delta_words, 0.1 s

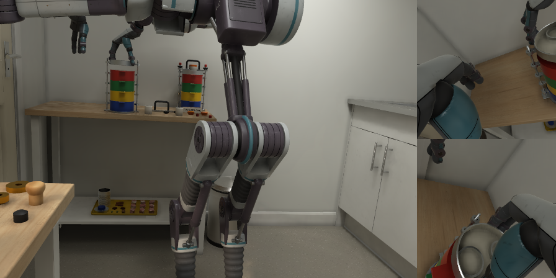R -432 -10 1735, 1 100 1, -87 0 49, 115, tips 22 -12 152, 30 123 155, 6 123 155. L -575 -41 1559, 0 100 1, 47 1 -88, 119, tips 21 23 147, 30 -140 148, 6 -140 149. Base. Camera 1023, 1 20 98, 100 -7 0

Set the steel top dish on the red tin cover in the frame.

R left 1 down 19 tipaway 0 close 15t500519504i499489502m501492501 L right 0t500500500i500501500m500500500 B500500500
